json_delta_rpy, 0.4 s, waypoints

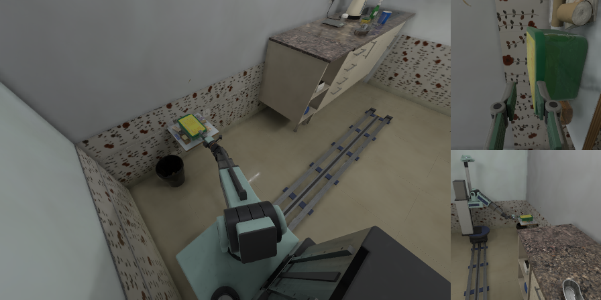R 763 -267 94, 100 -1 0, 0 -1 -100, 26. Base. Camera 12 122 976, 47 -39 -80, -64 -77 0

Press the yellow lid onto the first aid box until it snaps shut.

{"arm": {"position": {"x": 25.3, "y": -1.0, "z": 1.9}, "rotation": {"roll": 0.2, "pitch": 0.1, "yaw": 0.0}}, "base": {"forward": 0.0, "left": -0.1, "turn_left": 0.0}}
